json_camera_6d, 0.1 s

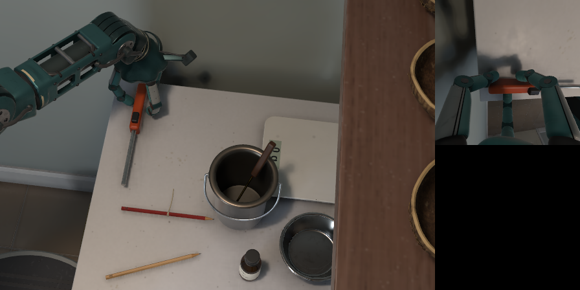R -145 -90 1341, -2 59 80, -50 69 -52, 37, tips 0 -26 152, 22 13 153, -24 14 152. Camera 1183, 2 -45 -90
{"arm": {"position": [-0.145, -0.090, 1.341], "rotation": [0.867, 0.411, -0.283, -0.499, 0.692, -0.522], "gripper": 0.037, "thumb": [0.000, -0.026, 0.152], "index": [0.022, 0.013, 0.153], "middle": [-0.024, 0.014, 0.152]}}

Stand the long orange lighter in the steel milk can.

{"arm": {"position": [-0.145, -0.090, 1.341], "rotation": [0.867, 0.411, -0.283, -0.499, 0.692, -0.522], "gripper": 0.028, "thumb": [0.000, -0.022, 0.152], "index": [0.017, 0.010, 0.153], "middle": [-0.020, 0.012, 0.152]}}
